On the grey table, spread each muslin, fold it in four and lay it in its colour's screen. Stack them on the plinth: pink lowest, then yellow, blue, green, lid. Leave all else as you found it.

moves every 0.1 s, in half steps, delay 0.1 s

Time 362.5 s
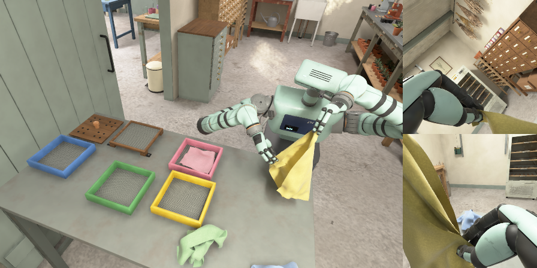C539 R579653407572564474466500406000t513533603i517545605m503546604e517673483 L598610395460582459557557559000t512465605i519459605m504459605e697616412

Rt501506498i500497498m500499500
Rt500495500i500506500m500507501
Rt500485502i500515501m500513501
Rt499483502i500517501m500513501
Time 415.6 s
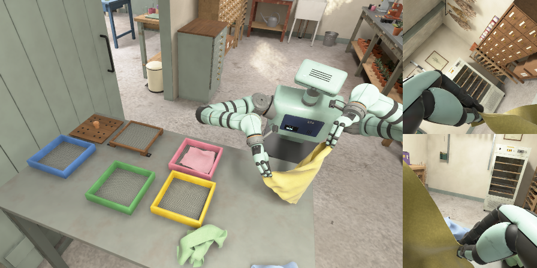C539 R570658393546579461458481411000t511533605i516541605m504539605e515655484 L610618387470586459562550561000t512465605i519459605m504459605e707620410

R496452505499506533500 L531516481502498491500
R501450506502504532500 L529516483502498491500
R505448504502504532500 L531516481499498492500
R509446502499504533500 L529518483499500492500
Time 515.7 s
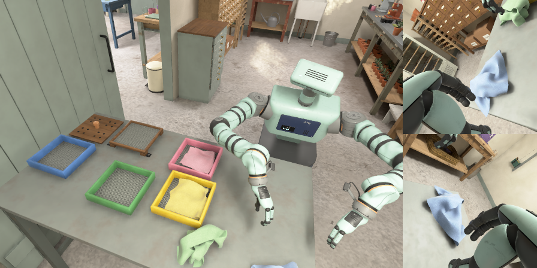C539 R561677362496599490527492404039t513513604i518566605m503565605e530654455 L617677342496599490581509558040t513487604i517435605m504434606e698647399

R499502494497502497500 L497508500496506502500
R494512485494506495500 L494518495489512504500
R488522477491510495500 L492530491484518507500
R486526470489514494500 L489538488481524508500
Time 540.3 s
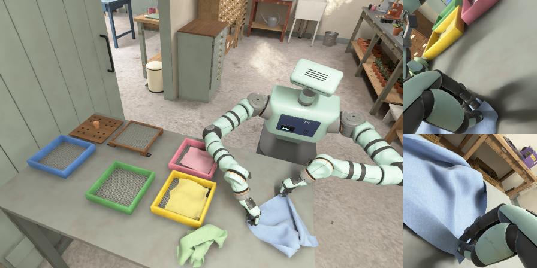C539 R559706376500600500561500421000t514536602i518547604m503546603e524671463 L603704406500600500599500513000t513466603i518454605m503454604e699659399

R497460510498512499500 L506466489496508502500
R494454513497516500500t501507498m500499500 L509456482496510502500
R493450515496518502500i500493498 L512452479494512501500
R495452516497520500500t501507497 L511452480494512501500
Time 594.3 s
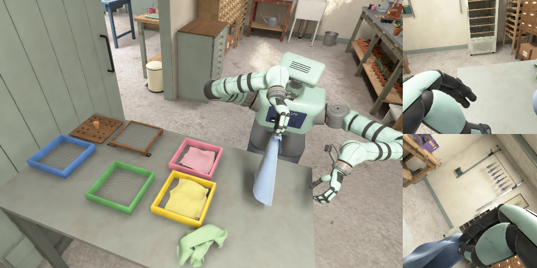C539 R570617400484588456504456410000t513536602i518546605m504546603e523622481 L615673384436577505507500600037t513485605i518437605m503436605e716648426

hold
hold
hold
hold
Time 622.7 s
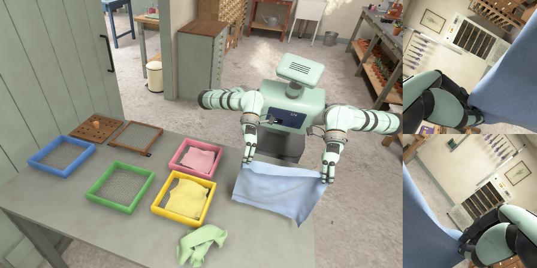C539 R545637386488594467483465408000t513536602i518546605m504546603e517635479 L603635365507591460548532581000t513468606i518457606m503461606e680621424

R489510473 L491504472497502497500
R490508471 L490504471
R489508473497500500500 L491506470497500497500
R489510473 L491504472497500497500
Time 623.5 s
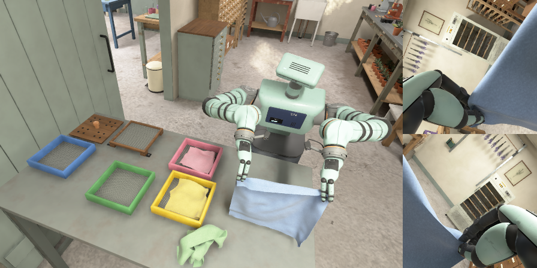C539 R539643372488593465483464408000t513536602i518546605m504546604e522639473 L598639352510590458550532580000t513468606i518457606m503461606e670625423

R502512507 L503512505
R504512508 L504512508
R504514508 L504514508
R504514508e496508502 L504516508
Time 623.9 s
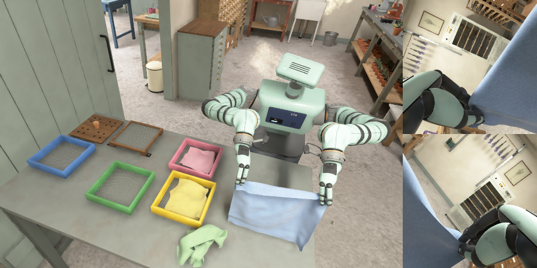C539 R540646373488593465483463409000t513536602i518546605m504546604e521641474 L598642352510590457550533580000t513468606i518457606m503461606e672627422

R504516514e491504508 L507516513
R508516522 L508516522
R510516526 L510516526503500500500
R509516528 L510516526
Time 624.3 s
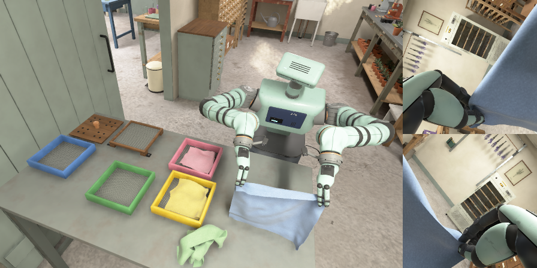C539 R541651376488593465483463409000t513536602i518546605m504546604e517642477 L600647355510590457550533580000t513468606i518457606m503461606e676627421

R510516526503500500500 L510516526
R508516525 L510516526501500498500
R510518526 L510518526
R509518528501500498500 L510520526503500500500e512500502
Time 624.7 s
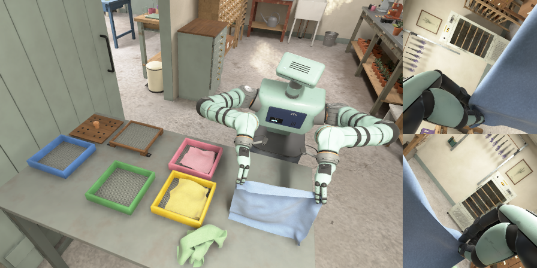C539 R542654380488593466483464408000t513536602i518546605m504546604e515643479 L601650360511590458550532580000t513468606i518457606m503461606e679628421

R510522529 L510522529
R510526532503500500500 L510524532503500500500
R512526533503500500500 L512528533
R512526530504500498500 L512526530503500500500
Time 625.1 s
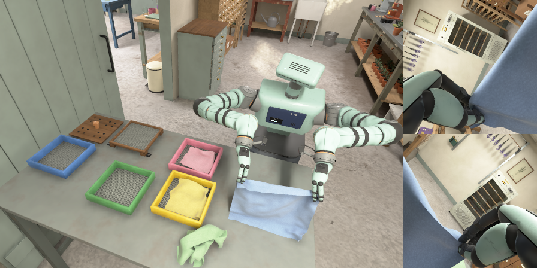C539 R544660386488593466482465408000t513536602i518546605m504546604e511645482 L603656366511591459550531581000t513468606i518457606m503461606e683627421

R508514519 L508514519
R502502507
hold
hold
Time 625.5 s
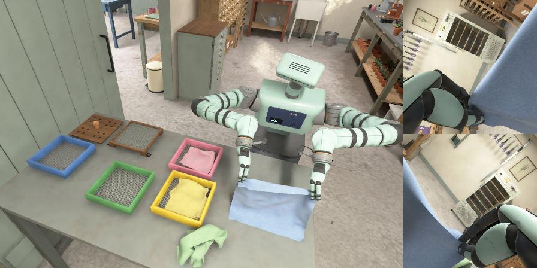C539 R546664390489594468482466408000t513536602i518546605m504546604e509646484 L605660370511591460551530581000t513468606i518457606m503461606e686628421

hold
hold
R507510516 L506510515
R510524529 L510524529501500498500
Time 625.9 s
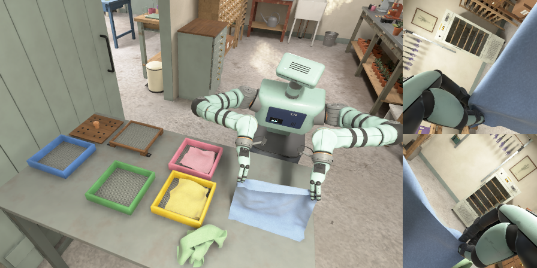C539 R546664390489594468482467407000t513536602i518546605m504546604e509646484 L605660370511591460551529581000t513468606i518457606m503461606e686628421

R510528532503500500500 L512528533
R512526533 L510528532503498500500
R512526533 L510530532
R510526532503500500500 L512528533503500500500
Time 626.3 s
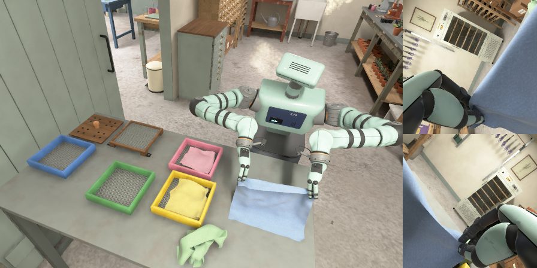C539 R548670397489594469482467407000t513536602i518546605m504546604e507649487 L607667376512591461550529582000t513468606i518457606m503461606e688629421

R512528530 L512528533
R512528530 L510528532503500500500
R510526532503500500500 L510528532
R510526532504500498500 L510528532504500498500
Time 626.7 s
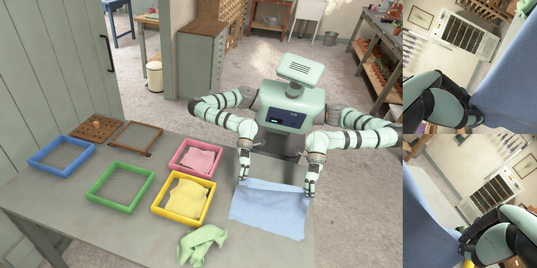C539 R550677403489595470482468407000t513536602i518546605m504546604e505651490 L609674382512592462550527582000t513468606i518457606m503461606e691631421

R512526530 L512526530
R511524527 L512524530
R510522526503500500500 L510524529503500500500
R510522526 L510526529
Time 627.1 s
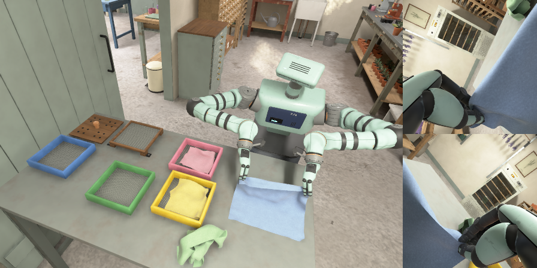C539 R553684410490595471482470406000t513536602i518546605m504546604e503653493 L612681390512592464551526582000t513468606i518457606m503461606e692633421

R510522526503500500500e495504506 L510526529501498498500
R509522528503500500500 L510524529503498500500
R510522526503500500500 L510524529503500500500
R510522526503500500500 L510526529
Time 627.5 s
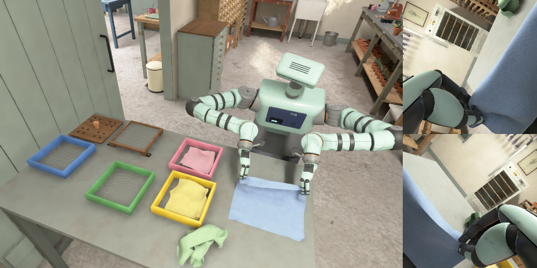C539 R554689415491596473482471406000t513536602i518546605m504546604e502654494 L613686395513593465550524583000t513468606i518457606m503461606e692634420

R510522526504500498500 L510524529503500497500e494502498
R510524526 L509524530504500498500
R509522528 L509524530
R510522526503500500500 L510524529503500500500
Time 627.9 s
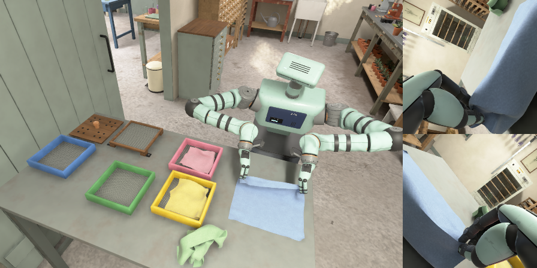C539 R556695420491596475482474405000t513536602i518546605m504546604e502656495 L615693401514593467550522583000t513468606i518457606m503461606e692635420

R510522526 L511526527
R510522526 L510526529503498500500
R510522526501500498500 L509524530
R510522526504500498500 L510522529501500498500
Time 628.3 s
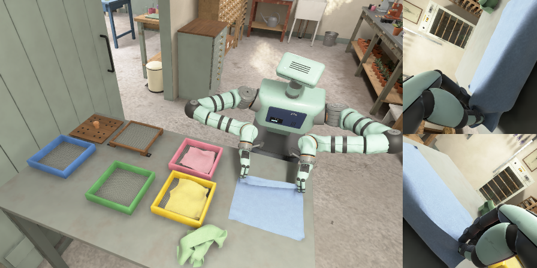C539 R559701427492597476482475405000t513536602i518546605m504546604e501660496 L618700408514594469550521584000t513468606i518457606m503461606e690638419

R506516521 L510518523
R507510513 L506512515503500500500
R504504508 L504504508
R502500504 L502500504
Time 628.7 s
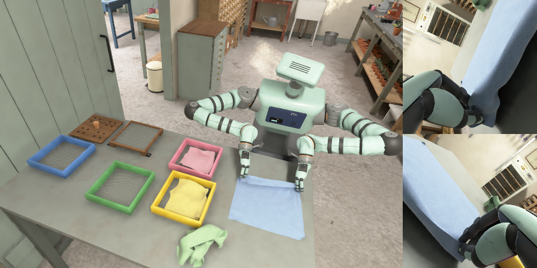C539 R560705430492597477481476405000t513536602i518546605m504546604e501661497 L619704412514594470550519584000t513468606i518457606m503461606e690639418

hold
hold
R502498504503500500500 L502498504504500501500
R503500505507500498500 L504500508507500503500
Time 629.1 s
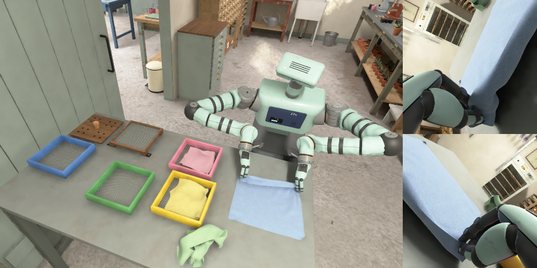C539 R560705430492597478481477405000t513536602i518546605m504546604e501661497 L619704412514594470550519584000t513468606i518457606m503461606e689639418

R504502508511500496500 L505504509512500504500
R504504511514500496500 L507506511516500505500
R504504511515500494500 L508506512518500507500
R505504509515500494500 L507506511518500507500
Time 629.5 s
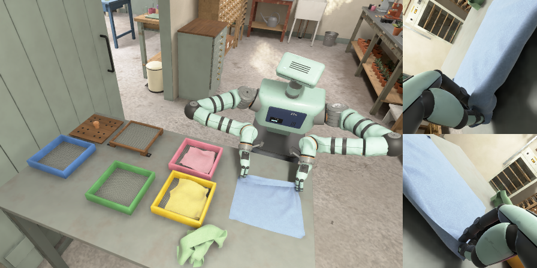C539 R561707433496599488481488403000t513536602i518546605m504546604e501660496 L620706414510598482550511586000t513468606i518457606m503461606e694641419

R505504509513500497500 L507504508513500506500
R502502507508500496500 L505502507509500505500
R502498504504500498500 L502500504506500502500
hold
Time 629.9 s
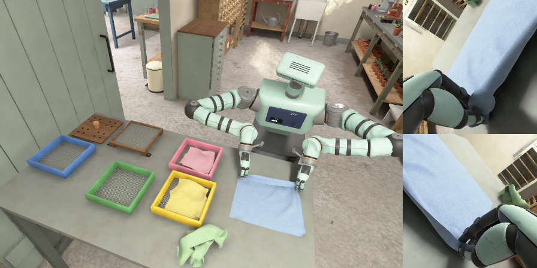C539 R561708434499600495480494402000t513536602i518546605m504546604e501659496 L621707416507599489549506587000t513468606i518457606m503461606e697641419

L500496503
hold
Rt501507498i499493497 Lt501482493
Rt501498501i499501500m500506502 Lt501491496i499503498m501497499
Rt500481503i499517501m500515502 Lt500508499i500487501m500484500
Rt500469502i499526501m500525502 Lt500521499i500478500m500471501
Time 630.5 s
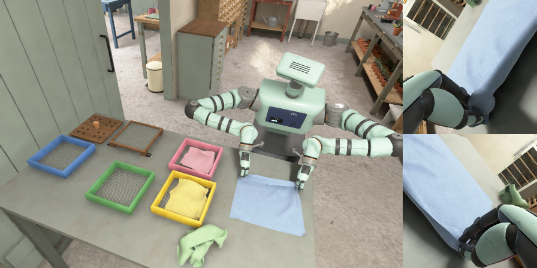C539 R561708434498600495481495402000t513535603i518547605m504549604e501659496 L621707416508599490549505587000t513468605i518457606m503459606e698641419

Rt500471501i500523500 Lt500524499i499476499m501476500
Ri500516499m500515499 Lt500518500i499482499m501487499
Rm500507499 Lt500508500i499491500m501494499
Lt500502500i500497500
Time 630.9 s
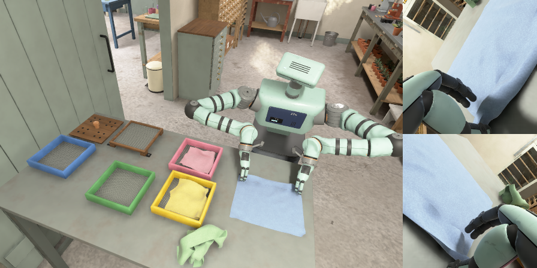C539 R561708434498600495481495402053t513506605i518572605m504572605e501659496 L621707416508599490549505587043t513489604i518433605m504434605e698641419

hold
hold
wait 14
R500500500 L500500500502500501500
R501502498503502500500 L500502500505500504500
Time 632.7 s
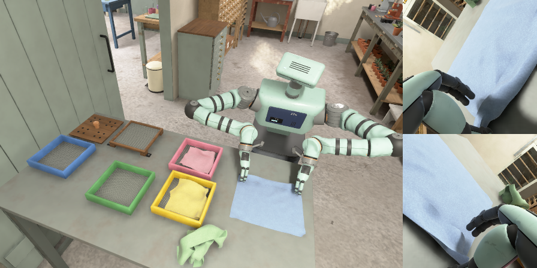C539 R561708434498600495481495402057t513504604i518574605m504574605e501659496 L621707416507599490549505587046t513490604i518431605m504432606e698642419

R501502496504502498500 L498506499508500506500
R502502494504500498500 L497508500511500509500
R503504497506498499500 L497506503511500509500
R504504501506498499500 L499504504508500506500
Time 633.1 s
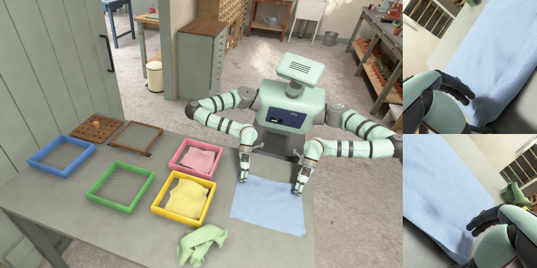C539 R561709433499600497480497402057t513504604i518574605m504574605e502660495 L620709416503600496549502587046t513490604i518431605m504432606e700643420

R505500509503498500500 L502502507505502504500
R505498517500496500500 L506498512
R505496519500496500500 L506498518500504500500
R505496519500496500500 L506498518
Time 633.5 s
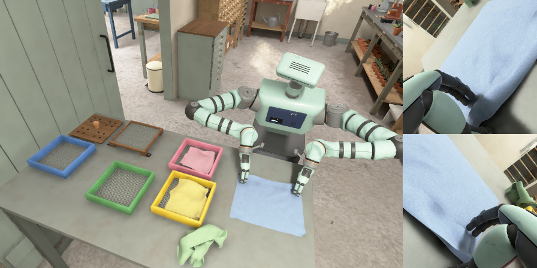C539 R562710434500600500482500402057t513504604i518574605m504574605e501660495 L620710417500600500550500587046t513490604i518431605m504432606e702644420

R506498521500496500500 L507498516500504500500
R506498521500496500500 L507498516500504500500
R505498519500494500500 L507498516500504500500
R505498519500494500500 L507498516
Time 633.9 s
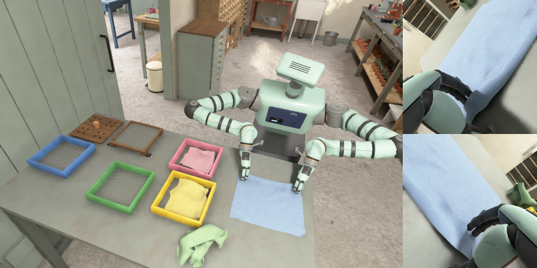C539 R563710438500600500485500401057t513504604i518574605m504574605e501660497 L622710420500600500553500585046t513490604i518431605m504432606e703645420

R506496521500496500500 L507496516500504500500
R506496521500496500500 L506496515
R506498518500496500500 L506498515500504500500
R506498518500494500500 L507498516500504500500
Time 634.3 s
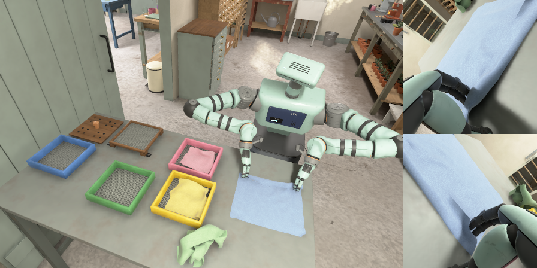C539 R564710443500600500489500401057t513504604i518574605m504574605e500659499 L623710423500600500555500584046t513490604i518431605m504432606e705645421

R506498521e495514509 L507498516500504500500
R509498520500494500500e498544509 L503498518500504500500e493484499
R514498514502492501500e508606506 L494500521502504501500e459420506
R502498510500498500500e523650516 L501498511500502500500e438366522
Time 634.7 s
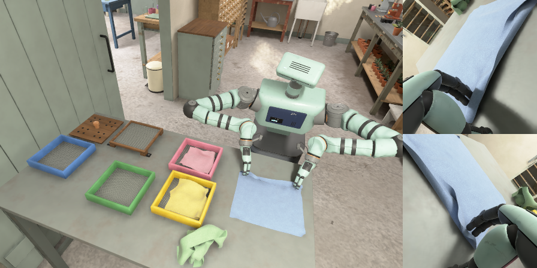C539 R566710446500600499493499400058t513504604i518575605m504574605e499664501 L624710427500600499557501582046t513490604i518431605m504432606e705643421

R491498508e520608519 L510494500e457400524
R495498506500502500500e511544509
hold
hold
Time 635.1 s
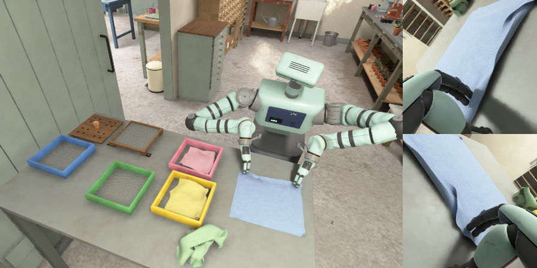C539 R565710448500600500494500400058t513504604i518575605m504574605e502684504 L625710428500600499558501581046t513490604i518431605m504431605e697624425

R502498501
hold
hold
hold
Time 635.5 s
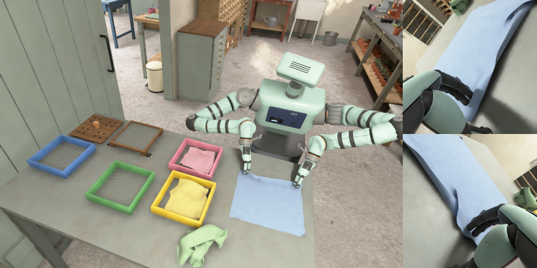C539 R566710448500600500494500400058t513504604i518575605m504574605e502684504 L625710428500600500558500581046t513490604i518431605m504431605e696624425

hold
R501498498 L501496498
R499496494 L498496496 B497500500
R498496490 L496498492 B494500500
R496496489 L496496489 B492500500
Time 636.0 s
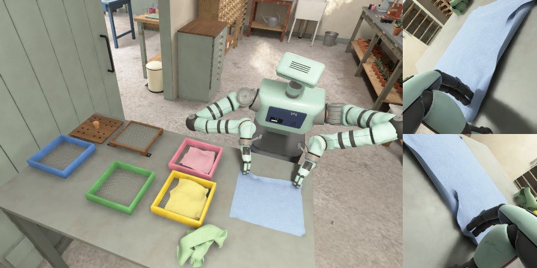C539 R565710447500600500494500400058t513504604i518575605m504574605e503684504 L625710427500600500558500581046t513490604i518431605m504431605e697624426

R494496485 L495496483 B490500500
R494496479 L494498479 B488500500
R493498477 L493498477 B486500500
R495498475 L492496475 B485500500
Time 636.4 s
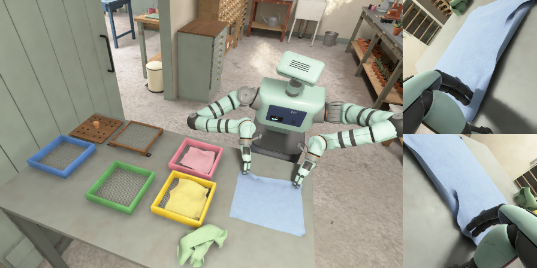C539 R566710447500600500494500400058t513504604i518575605m504574605e505685508 L625710428500600500558500581046t513490604i518431605m504431605e699625431

R493496477 L492496475 B486500499
R492496475 L493498477 B486500499
R492498475 L493498477 B487500500
R495496481 L495496481 B489500500
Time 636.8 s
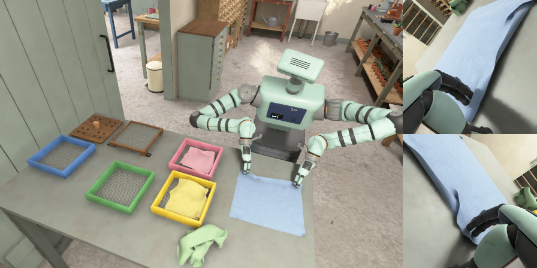C539 R566710448500600500494500400058t513504604i518575605m504574605e507685512 L625710428500600500558500581046t513490604i518431605m504431605e700625435

R497496485 L495496483500498500500 B490500500
R496498489 L496498489 B492500500
R497496495 L498496493
R500496497 B499500500
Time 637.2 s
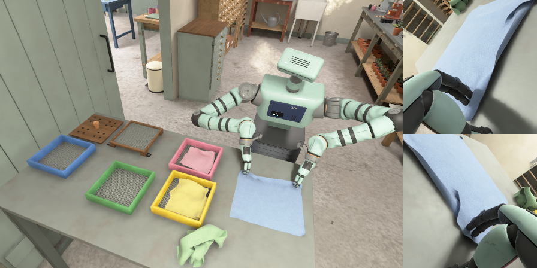C539 R566710448500600500494500400058t513504604i518575605m504574605e509686515 L625710428500600500558500582046t513490604i518431605m504431605e701625439

hold
hold
L502496504
hold
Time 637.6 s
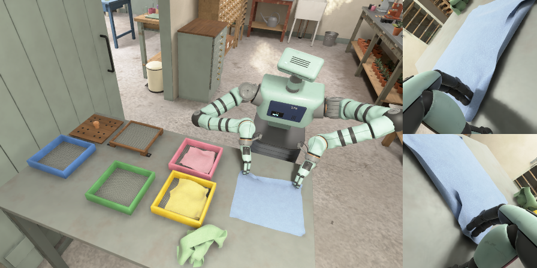C539 R566710447500600500494500400058t513504604i518575605m504574605e510686515 L625710428500600500557500582046t513490604i518431605m504431605e701625439

hold
hold
R508498525 L510498523
R517496549 L519496546
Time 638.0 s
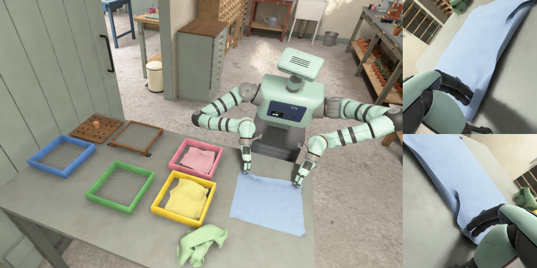C539 R566710448500600500494500400058t513504604i518575605m504574605e509685515 L625710428500600500557500582046t513490604i518431605m504431605e702626439

R517496558 L520496555
R516498554 L518498551
R511498534 L510498532
L504498511
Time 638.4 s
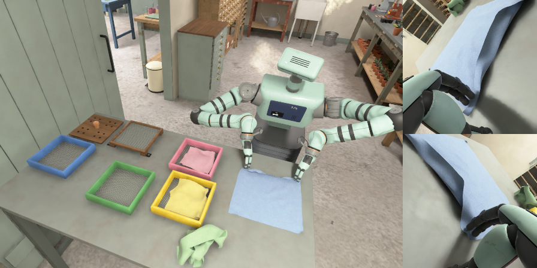C539 R569710459500600499494499400058t513504604i518575605m504574605e507684518 L629710438500600499557501582046t513490604i518431605m504431606e703626440

hold
hold
hold
hold
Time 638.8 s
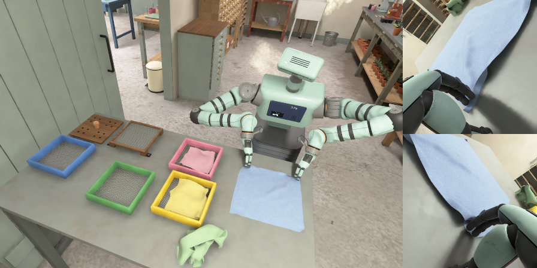C539 R569710460500600500494500400058t513504604i518575605m504574605e507684518 L629710439500600500558500582046t513490604i518431605m504431606e703625440

hold
hold
R501498511 L507498508500502500500
R502496517500498500500 L509496515
R502490517e502518510 L510492513e502488507
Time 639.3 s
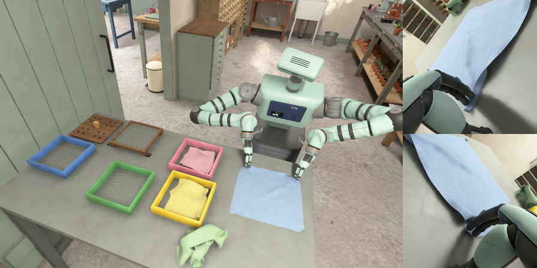C539 R569710461500600500494500400058t513504604i518575605m504574605e507683520 L630710440500600500558500581046t513490604i518431605m504431606e704625440

R507486513500496500500e526562500 L503488515502504501500e483462515
R512482510500494500500e583646490 L495490519502506504500e426398540
R496478505e624674490 L509478502500504500500e409368571
R485466493500496500500e565570483 L516456480498506496500e478410565
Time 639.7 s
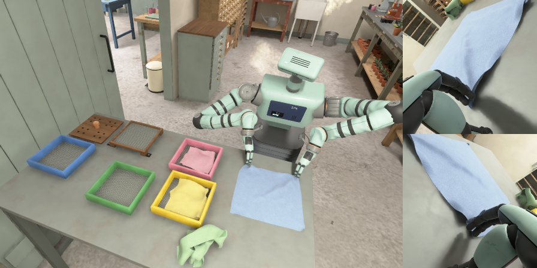C539 R571708463500600500497500400058t513504604i518575605m504574605e515699519 L630709443498600501560501580046t513490604i518431605m504431606e697614444

R492450478499490502500e490464468 L511444468500510497500e536462542
R496440463500488503500e473436457 L506442458501512498500e550484530
R496442461500488503500 L501444457500512500500e542490524
R497454469500490500500 L498454468497508500500e529496516
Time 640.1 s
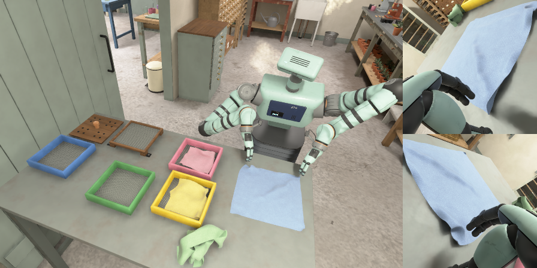C539 R568698459500600500503500400058t513504604i518575605m504574605e519701513 L632698436500600501566500575046t513490604i518431605m504431606e700601455

R498470483 L500468482498506499500e516500508
R499484494 L499482494
hold
hold
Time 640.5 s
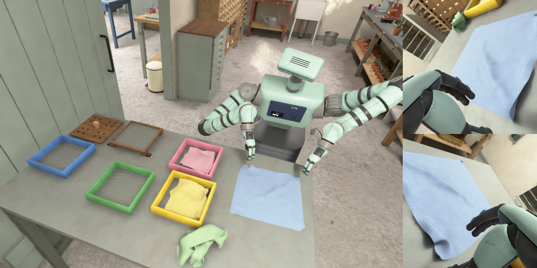C539 R568692454501600501508501400058t513504604i518575605m504574605e519696508 L632692431500600500569500572046t513490604i518431605m504431606e705600458

hold
hold
L502500501
hold
hold
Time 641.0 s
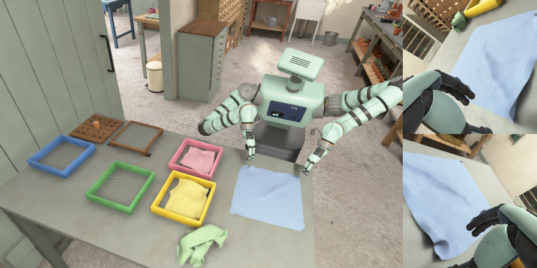C539 R568692454501600500508500400058t513504604i518575605m504574605e519696508 L632692431500600500569500572046t513490604i518431605m504431606e705601458

hold
Re482480509
Re456444519
Re449422525
R502496501498498499500e451414525
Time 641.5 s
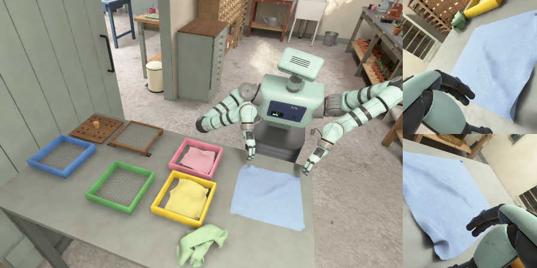C539 R568692454500600500508500400058t513504604i518575605m504574605e514689510 L632692431500600500569500572046t513490604i518431605m504431606e705600458

R502496501e463408524
Re471406523
Re480406522
Re488410518
